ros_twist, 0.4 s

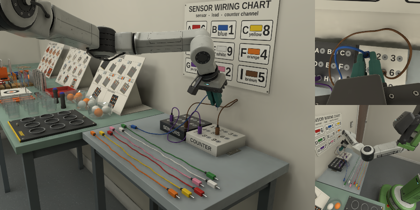R 978 30 148, 50 18 -84, 34 -94 0, 11. Base. Camera 289 -680 418, 50 82 -28, 85 -52 0

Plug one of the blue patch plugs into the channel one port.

twist: {linear: {x: 0.001, y: -0.001, z: -0.107}, angular: {x: 0.00, y: -0.02, z: 0.00}}
gripper: {position: 0.000}
cmd_vel: {linear: {x: 0.000, y: 0.000}, angular: {z: 0.000}}
